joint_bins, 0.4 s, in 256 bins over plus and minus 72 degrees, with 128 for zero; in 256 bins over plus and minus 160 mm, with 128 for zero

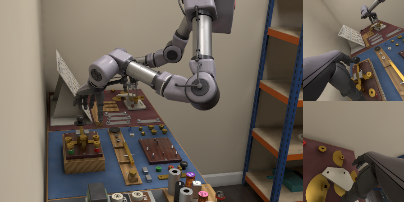R joints 15 12 61 -21 -91 100, 409 -473 61, -14 8 -99, -27 -96 -4, 86, tips 15 -4 124, 25 97 126, 5 97 125, -11 40 66, -27 38 59. L joints -17 37 127 56 -68 -30, 369 289 210, 3 -4 -100, -64 77 -5, 96, tips 15 12 123, 26 -105 124, 5 -106 125, -16 -106 122, -40 -102 103. Torso joints 586. Base. Camera -25 1492 721, 14 -93 -34, -98 -17 5

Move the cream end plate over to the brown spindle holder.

139 126 96 122 147 137 174 128 137 128 127 119 128 128 118 128 128 128 128 128 128 128 128 128 128 128 128 128 255 128 128 128 128 128 128 128 128 128 128 128 128 128 128 128 128 128 128 128
